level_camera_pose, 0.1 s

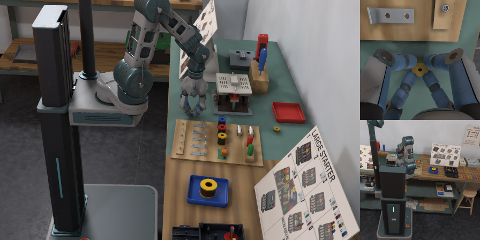R 106 991 1558, -1 100 -1, -67 0 75, 21, tips 0 -20 156, 20 0 156, 0 20 157, -20 0 157. Base. Camera 1017, 3 55 83, 100 -6 0
R526748639499600499433500575021t500500500i500500500m500500500r500500500 B500500500

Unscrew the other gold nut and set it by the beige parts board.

R526749639499600500434500575006t500510495i484499493m501484492r516499492
